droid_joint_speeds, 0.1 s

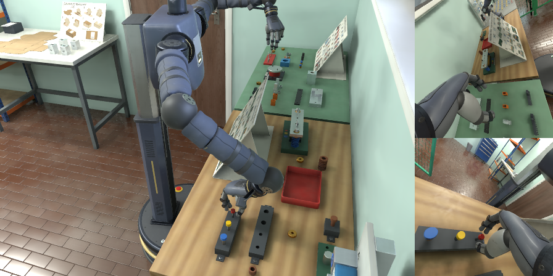R joints 85 77 -124 78 120 -87 -154, 299 -510 862, -6 4 -100, -81 58 7, 27, tips 15 26 125, 24 68 125, 6 68 125, -10 40 66, -22 40 59. L joints 103 90 -98 103 123 -75 -60, 418 399 1094, 0 0 -100, -33 94 0, 57, tips 15 -11 124, 24 -82 125, 6 -83 126, -10 -40 66, -21 -40 59. Torso joints 759. Base. Camera 350 -1282 1672, -13 82 -56, 99 14 -4

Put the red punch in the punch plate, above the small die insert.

[-0.01, -0.02, 0.00, -0.02, 0.01, 0.00, 0.00, 0.74, 0.000, 0.032, 0.003, 0.000, -0.019, -0.003, 0.000, -0.023, 0.002, 0.000, 0.000, 0.000, 0.000, 0.000, 0.000, 0.00, -0.02, 0.00, -0.02, 0.00, 0.00, 0.00, 0.41, 0.000, 0.000, 0.000, 0.000, 0.000, 0.000, 0.000, 0.000, 0.000, 0.000, 0.000, 0.000, 0.000, 0.000, 0.000, 0.000, 0.000, 0.000, 0.00]
